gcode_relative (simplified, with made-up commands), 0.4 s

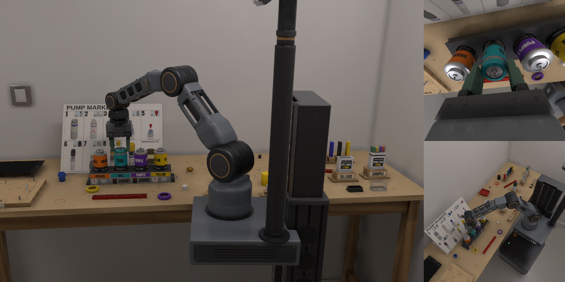R 475 -343 138, 0 0 -100, -99 -12 0, 48. Base. Camera 131 1247 647, -1 -96 -29, -100 1 1

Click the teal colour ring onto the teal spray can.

G91 G1 X0.1 Y-0.1 Z-3.3 A0.0 B0.0 C0.0 S58.5
